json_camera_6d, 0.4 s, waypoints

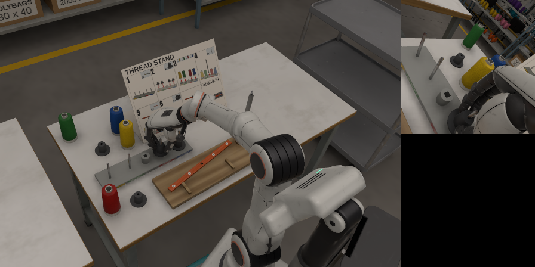R -149 46 1384, -9 66 74, -90 -38 23, 21, tips 22 43 176, 34 86 178, 9 85 179, -14 61 80, -31 59 72. Base. Camera 1890, 8 -67 -74
{"arm": {"position": [-0.149, 0.046, 1.384], "rotation": [-0.431, 0.646, -0.630, -0.898, -0.376, 0.229], "gripper": 0.021, "thumb": [0.022, 0.043, 0.176], "index": [0.034, 0.086, 0.178], "middle": [0.009, 0.085, 0.179], "ring": [-0.014, 0.061, 0.080], "little": [-0.031, 0.059, 0.072]}, "base": [0.000, 0.000, 0.000]}

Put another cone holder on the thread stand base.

{"arm": {"position": [-0.149, 0.057, 1.395], "rotation": [-0.432, 0.646, -0.629, -0.898, -0.376, 0.230], "gripper": 0.007, "thumb": [0.022, 0.057, 0.173], "index": [0.032, 0.078, 0.176], "middle": [0.009, 0.076, 0.176], "ring": [-0.014, 0.062, 0.079], "little": [-0.030, 0.059, 0.073]}, "base": [0.000, 0.000, 0.000]}
